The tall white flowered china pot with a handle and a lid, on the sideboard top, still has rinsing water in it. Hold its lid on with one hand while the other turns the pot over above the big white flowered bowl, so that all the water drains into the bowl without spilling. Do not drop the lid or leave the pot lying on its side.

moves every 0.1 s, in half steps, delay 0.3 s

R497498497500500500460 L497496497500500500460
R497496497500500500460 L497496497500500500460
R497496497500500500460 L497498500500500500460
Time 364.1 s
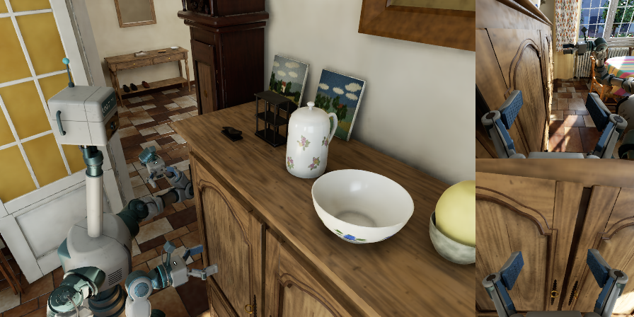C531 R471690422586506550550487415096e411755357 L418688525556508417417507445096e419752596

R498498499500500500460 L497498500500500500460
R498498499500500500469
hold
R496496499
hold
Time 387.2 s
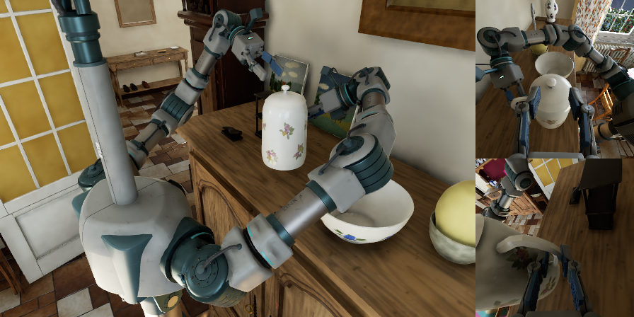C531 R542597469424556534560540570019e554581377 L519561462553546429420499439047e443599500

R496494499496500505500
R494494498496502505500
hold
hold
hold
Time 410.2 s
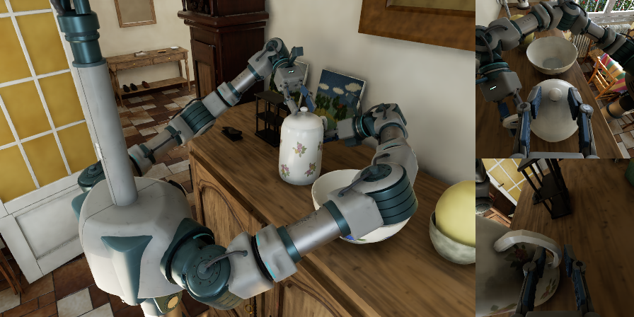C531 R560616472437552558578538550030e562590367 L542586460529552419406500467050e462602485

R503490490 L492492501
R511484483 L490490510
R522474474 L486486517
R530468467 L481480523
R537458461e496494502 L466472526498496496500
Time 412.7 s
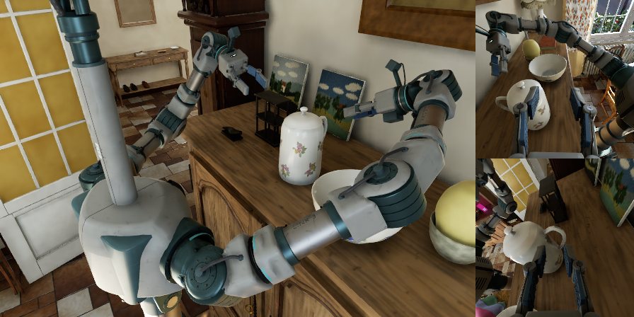C531 R576588453442550564581536546030e559584358 L508570463553536423416511447050e434615508

hold
hold
hold
hold
hold
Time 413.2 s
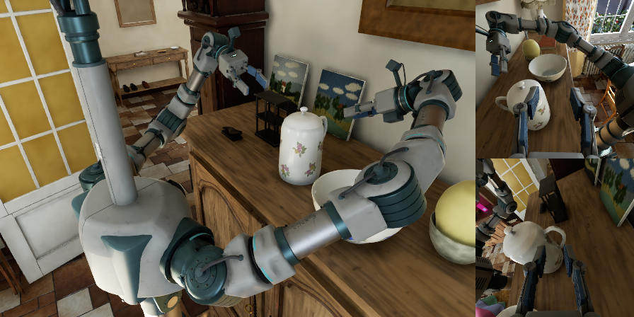C531 R576588453442550564581536546030e559584358 L509570463553536423416511447050e434615508

hold
hold
hold
hold
hold
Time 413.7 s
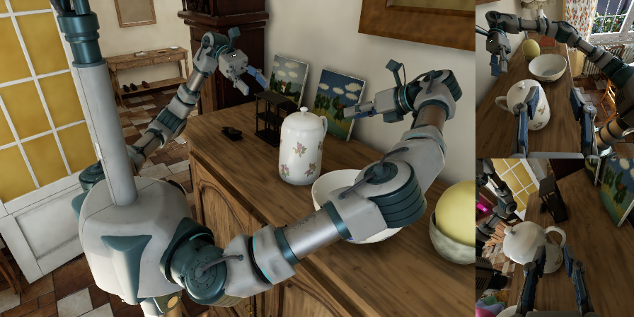C531 R576588453442550564581536546030e559584358 L509570463553536423416511447050e434616508

done
